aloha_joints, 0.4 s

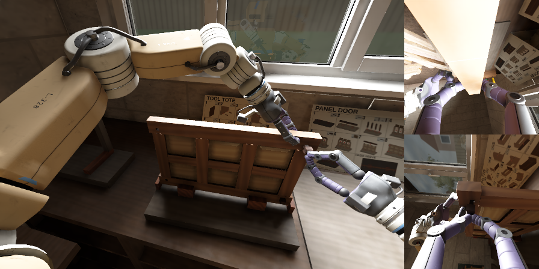R joints 62 45 -79 111 7 -6 -114, 500 -45 324, 55 83 3, 4 1 -100, 0, tips 0 -6 144, 0 6 145. L joints 114 17 -103 73 -40 27 -2, 539 4 350, 25 -67 -70, 96 25 11, 20, tips 0 20 146, 0 -16 145. Torso joints 541. Base. Head 29 34. Camera 97 41 608, 72 39 -57, 48 -88 0
[1.995, 0.294, -1.806, 1.267, -0.705, 0.477, -0.040, 0.15, 0.000, 0.020, 0.146, 0.000, -0.016, 0.145, 1.084, 0.793, -1.385, 1.938, 0.124, -0.097, -1.994, 0.00, 0.000, -0.006, 0.144, 0.000, 0.006, 0.145, 0.541, 0.000, 0.000, 0.000, 0.498, 0.599]

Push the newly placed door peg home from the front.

[1.995, 0.296, -1.801, 1.282, -0.707, 0.472, -0.035, 0.03, 0.000, -0.005, 0.134, 0.000, 0.012, 0.131, 1.104, 0.755, -1.378, 1.868, 0.106, -0.073, -1.977, 0.00, 0.000, -0.004, 0.144, 0.000, -0.001, 0.143, 0.541, 0.000, 0.000, 0.000, 0.498, 0.599]
